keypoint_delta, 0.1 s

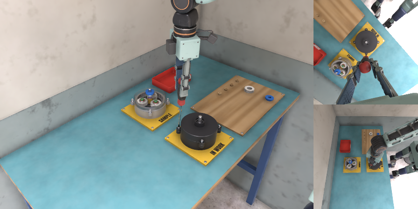R 75 490 743, 0 100 1, 28 1 -96, 32. Base. Camera 1583, -1 60 80, 100 1 0

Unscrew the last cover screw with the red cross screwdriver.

R500502500506500469494500531
